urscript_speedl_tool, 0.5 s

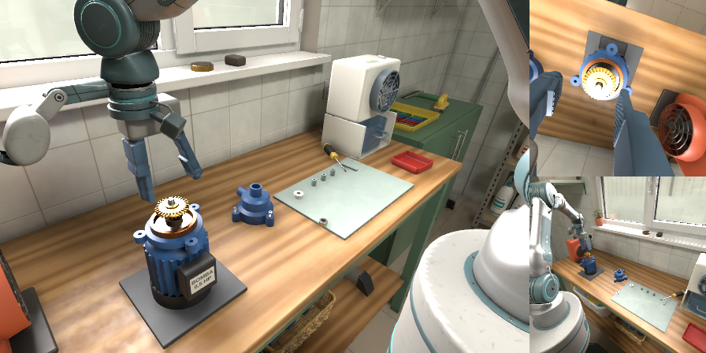R -177 285 434, 0 100 1, -73 0 -68, 72. Base. Camera 539, 2 50 86, 100 -3 0

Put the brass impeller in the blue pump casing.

speedl(in_tool([0.000, 0.000, 0.060, -0.01, -0.01, 0.00]), a=5)
rq_move(51)
set_base([0.000, 0.000, 0.000])
